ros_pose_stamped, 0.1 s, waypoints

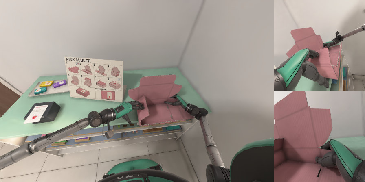R 488 -284 39, 31 82 -48, 88 -7 47, 0, tips 15 40 124, 21 57 127, 4 54 126, -12 65 121, -28 67 109. L 378 -49 92, 7 -57 -82, -47 71 -53, 96, tips 15 11 123, 21 -104 125, 4 -104 125, -12 -105 122, -28 -103 103. Base. Head -8 42. Camera 121 -11 573, 67 -10 -73, -14 -99 1
right_pose: {position: {x: 0.4875, y: -0.2837, z: 0.0386}, orientation: {x: -0.546, y: -0.664, z: -0.485, w: 0.163}}
right_gripper: {position: 0.0004}
right_thumb: {thumb_x: 0.0154, thumb_y: 0.0403, thumb_z: 0.1242}
right_index: {index_x: 0.0206, index_y: 0.0570, index_z: 0.1270}
right_middle: {middle_x: 0.0040, middle_y: 0.0545, middle_z: 0.1255}
right_ring: {ring_x: -0.0124, ring_y: 0.0648, ring_z: 0.1212}
right_little: {little_x: -0.0275, little_y: 0.0669, little_z: 0.1092}
left_pose: {position: {x: 0.3775, y: -0.0486, z: 0.0924}, orientation: {x: 0.240, y: -0.923, z: 0.297, w: 0.040}}
left_gripper: {position: 0.0960}
left_thumb: {thumb_x: 0.0147, thumb_y: 0.0107, thumb_z: 0.1234}
left_index: {index_x: 0.0207, index_y: -0.1037, index_z: 0.1249}
left_middle: {middle_x: 0.0038, middle_y: -0.1039, middle_z: 0.1255}
left_ring: {ring_x: -0.0125, ring_y: -0.1053, ring_z: 0.1218}
left_little: {little_x: -0.0278, little_y: -0.1034, little_z: 0.1028}
base: {forward: 0.0000, left: 0.0000, turn_left: 0.000}
head: {pan: -0.140, tilt: 0.732}

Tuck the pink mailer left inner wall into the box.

right_pose: {position: {x: 0.4880, y: -0.2834, z: 0.0380}, orientation: {x: -0.543, y: -0.665, z: -0.486, w: 0.162}}
right_gripper: {position: 0.0000}
right_thumb: {thumb_x: 0.0124, thumb_y: 0.0512, thumb_z: 0.1192}
right_index: {index_x: 0.0203, index_y: 0.0496, index_z: 0.1246}
right_middle: {middle_x: 0.0040, middle_y: 0.0543, middle_z: 0.1249}
right_ring: {ring_x: -0.0124, ring_y: 0.0644, ring_z: 0.1221}
right_little: {little_x: -0.0275, little_y: 0.0668, little_z: 0.1092}
left_pose: {position: {x: 0.3660, y: -0.0550, z: 0.1033}, orientation: {x: 0.325, y: -0.923, z: 0.195, w: 0.066}}
left_gripper: {position: 0.0956}
left_thumb: {thumb_x: 0.0147, thumb_y: 0.0107, thumb_z: 0.1238}
left_index: {index_x: 0.0209, index_y: -0.1040, index_z: 0.1251}
left_middle: {middle_x: 0.0043, middle_y: -0.1045, middle_z: 0.1255}
left_ring: {ring_x: -0.0124, ring_y: -0.1054, ring_z: 0.1218}
left_little: {little_x: -0.0278, little_y: -0.1036, little_z: 0.1028}
base: {forward: 0.0001, left: -0.0001, turn_left: 0.000}
head: {pan: -0.130, tilt: 0.731}
